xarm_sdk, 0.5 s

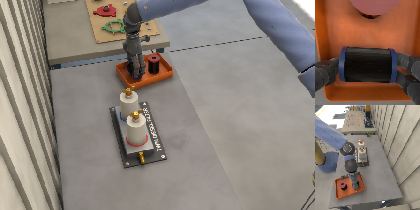R 472 -1047 29, -1 1 -100, 5 100 1, 75, tips 0 -49 177, 15 49 178, -15 49 178. Base. Camera 1035 263 1164, -33 -63 -70, -89 46 1
arm.set_servo_cartesian([472.1, -1046.6, 28.5, 179.6, -0.6, 177.3])
arm.set_gripper_position(417)
arm.move_thumb(0.0, -48.5, 176.5)
arm.move_index(15.2, 48.5, 178.2)
arm.move_middle(-15.2, 48.9, 178.2)
base.move(0.0, 0.0, 0.0)

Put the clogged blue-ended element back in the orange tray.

arm.set_servo_cartesian([472.6, -1045.4, 23.1, 179.6, -0.5, 177.3])
arm.set_gripper_position(423)
arm.move_thumb(0.0, -50.7, 176.5)
arm.move_index(15.2, 50.6, 178.2)
arm.move_middle(-15.2, 51.0, 178.1)
